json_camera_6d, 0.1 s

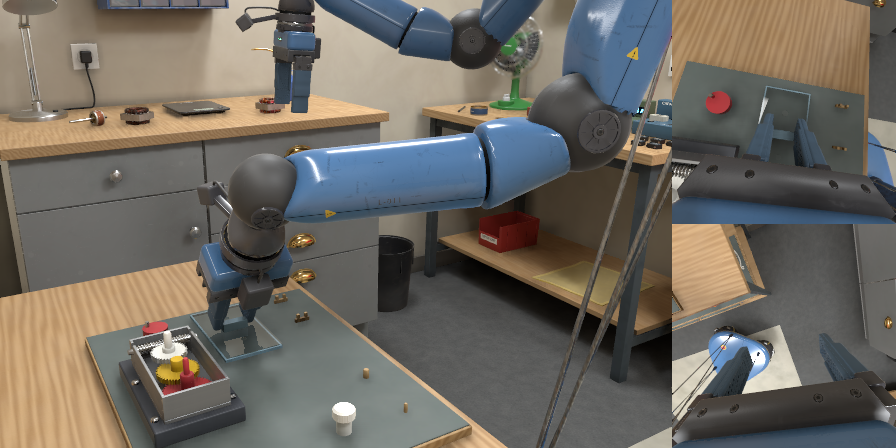R -82 -221 1178, -8 95 31, -36 -32 88, 94. L -130 110 811, -27 64 72, 87 -16 47, 31. Base. Camera 400, -1 -95 -31
{"right": {"position": [-0.082, -0.221, 1.178], "rotation": [-0.930, 0.045, -0.364, -0.359, -0.316, 0.878], "gripper": 0.094}, "left": {"position": [-0.130, 0.110, 0.811], "rotation": [-0.413, -0.755, 0.510, 0.870, -0.161, 0.466], "gripper": 0.031}, "base": [0.000, 0.000, 0.000]}

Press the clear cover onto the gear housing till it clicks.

{"right": {"position": [-0.082, -0.222, 1.178], "rotation": [-0.930, 0.046, -0.364, -0.359, -0.317, 0.878], "gripper": 0.094}, "left": {"position": [-0.130, 0.095, 0.800], "rotation": [-0.413, -0.754, 0.511, 0.870, -0.162, 0.465], "gripper": 0.000}, "base": [0.000, 0.000, 0.000]}
